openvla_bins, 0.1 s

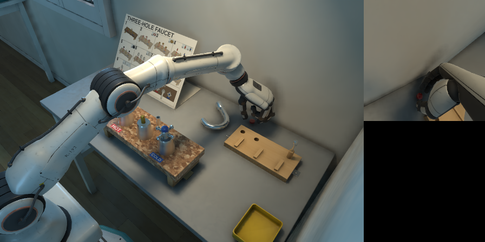R 285 -19 1072, 0 71 70, 98 14 -14, 33, tips 21 39 177, 34 93 178, 9 94 178, -14 57 94, -30 55 84. Base. Camera 777, -1 -71 -70

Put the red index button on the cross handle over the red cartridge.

128 129 129 128 128 128 62 128 128 128 128 128 128 128 128 128 128 128 128 128 128 128 128 128 128
